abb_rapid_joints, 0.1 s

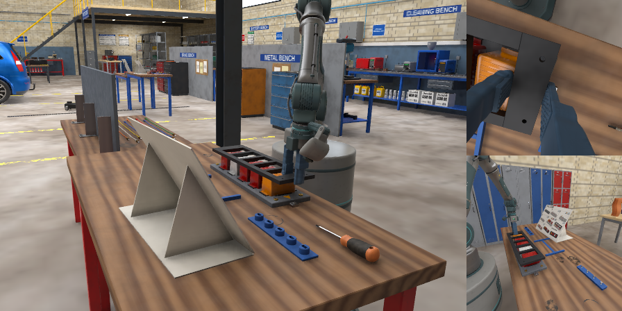R joints -46 25 117 -4 41 52, 355 325 934, 0 -7 -100, 4 100 -7, 43. Torso joints 173. Base. Camera 1096 1183 1301, -50 -83 -25, -86 51 1
MoveAbsJ [-46.5,24.5,117.0,-4.1,41.1,51.9], vmax, fine, tool0;
g_MoveTo 42.7;
Set_torso [173.1];
Set_base [0.0,0.0,0.0];

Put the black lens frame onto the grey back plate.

MoveAbsJ [-46.5,24.3,116.9,-4.0,41.5,51.9], vmax, fine, tool0;
g_MoveTo 29.7;
Set_base [0.0,0.1,0.0];
